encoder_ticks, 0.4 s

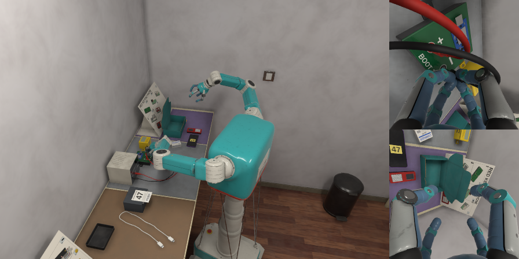R joints 64 81 -29 121 80 -84 72, 483 -315 390, 66 12 -74, 73 -33 60, 69, tips 0 -42 123, 41 0 123, 0 41 123, -41 0 123. L joints 78 18 -89 67 39 -54 -51, 639 25 69, 69 -8 -71, 56 68 47, 2, tips 0 13 122, 7 0 119, 0 -3 118, -12 0 122. Torso joints 518. Base. Camera -324 1164 1319, 38 -71 -59, -87 -49 2
2781,2968,1722,3422,2957,1093,2868,69,0,-42,123,41,0,123,0,41,123,-41,0,123,2939,2257,1040,2809,2487,1435,1470,2,0,13,122,7,0,119,0,-3,118,-12,0,122,518,0,0,2048

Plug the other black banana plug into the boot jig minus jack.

2781,2968,1722,3422,2957,1093,2868,70,0,-42,123,42,0,123,0,42,123,-41,0,123,2933,2252,1037,2801,2480,1441,1472,0,0,-7,109,-13,0,104,0,15,104,17,0,100,518,0,0,2048
